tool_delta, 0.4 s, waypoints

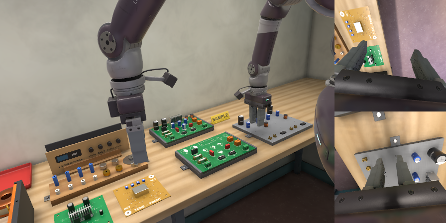R 324 428 879, -1 100 0, -47 0 88, 28. L -90 247 453, 0 100 0, 15 0 -99, 94. Base. Camera 482, -4 36 93, 99 11 0

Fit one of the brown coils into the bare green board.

R427518516500499500500 L500500500 B500500500
